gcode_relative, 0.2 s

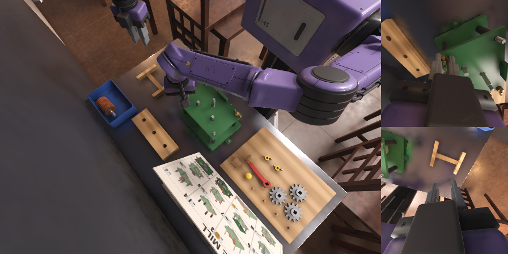R 495 -278 261, 0 1 -100, 54 -84 -1, 28. L 489 -57 136, 0 1 -100, -84 54 1, 16. Base. Camera 633 249 736, -16 -32 -93, -80 59 -6

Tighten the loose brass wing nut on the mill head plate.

T2 G91 G1 X0.2 Y0.5 Z0.0 A0.0 B-0.1 C-0.2 S36.1
